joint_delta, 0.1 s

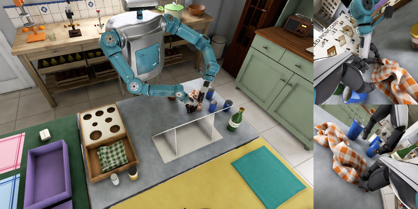R joints 46 -1 -55 63 31 -53 2, 521 75 16, 0 1 -100, 69 73 0, 0, tips 15 34 126, 21 49 125, 4 50 126. L joints 62 42 -70 85 84 -51 -31, 524 169 87, 0 1 -100, -45 89 0, 44, tips 15 -17 124, 22 -77 125, 4 -76 125. Torso joints 349. Base. Camera 973 -640 928, -52 45 -73, 64 77 2

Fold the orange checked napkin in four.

R498500499495500505498499t502520494i499490496m501494498 L500499500498501500499501t500500500i500500500m500500500 B500500500
